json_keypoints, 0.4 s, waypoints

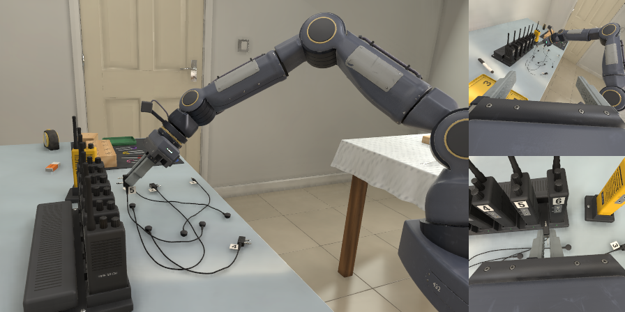R 658 -481 96, 69 14 -71, 19 -98 -1, 9. L 329 92 373, 40 -86 -32, -83 -48 28, 110. Camera 621 330 400, -23 -93 -29, -97 23 5
{"right": {"points": [575.4, -497.0, 181.8, 655.0, -466.6, 96.2, 660.4, -495.0, 96.0]}, "left": {"points": [282.0, 195.2, 411.2, 275.6, 60.3, 391.3, 383.2, 123.3, 354.5]}}

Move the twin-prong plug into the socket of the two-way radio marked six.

{"right": {"points": [592.5, -518.6, 181.6, 673.1, -492.9, 96.0, 676.9, -512.9, 95.9]}, "left": {"points": [282.0, 195.4, 410.8, 275.6, 60.5, 391.0, 383.2, 123.5, 354.1]}}
